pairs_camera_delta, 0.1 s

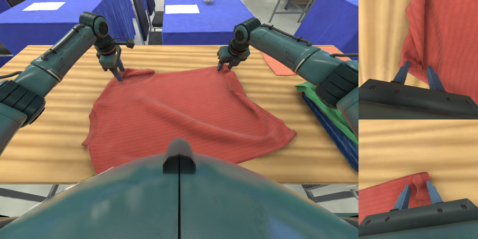R 208 -241 665, -5 19 98, 99 -13 7, 41. L -256 -200 628, 1 41 91, 0 91 -41, 45. Base. Head 0 54. Camera 1216, 0 -59 -81

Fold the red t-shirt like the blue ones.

R: grip=+3 | L: position x=+0 y=+0 z=+0 | base forward=+0 left=+0 turn_left=+0.0 | head pan=+0.1 tilt=+0.0
